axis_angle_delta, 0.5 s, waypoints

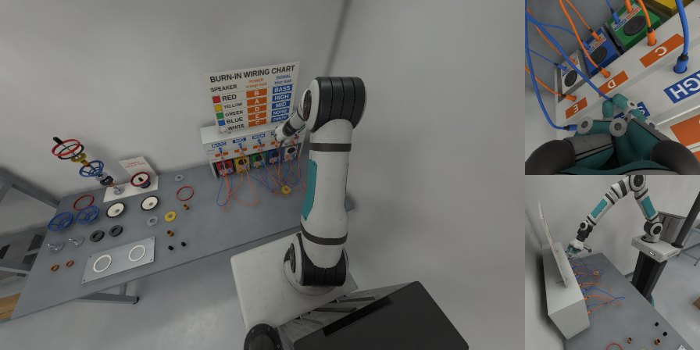R 697 -178 254, 57 1 -82, 82 -3 57, 26, tips 0 45 54, -14 7 63, 9 0 142, -9 0 141, 15 1 66. Base. Camera 9 161 919, 57 -20 -79, -33 -94 0

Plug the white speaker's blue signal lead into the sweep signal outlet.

position: -0.6 0.0 -0.3; rotation: -0.40 -0.91 0.03 0.4; gripper: 3.4; thumb: 0.0 -0.5 1.5; index: 1.9 -0.9 -3.9; middle: -0.1 1.3 0.6; ring: 0.1 1.4 0.6; little: -1.9 0.4 -4.6
base: 0.0 0.0 0.0
